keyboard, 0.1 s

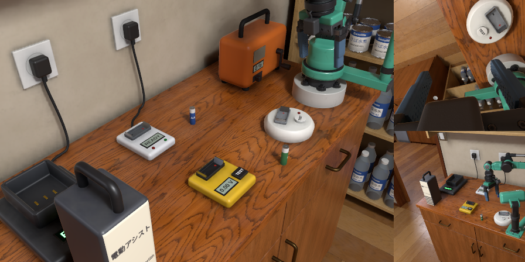R 247 336 730, 17 99 1, -60 10 80, 76. Camera 565, -1 58 81, 100 2 0

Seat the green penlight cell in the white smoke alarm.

> a6 f9 s4 e3 l2 x36
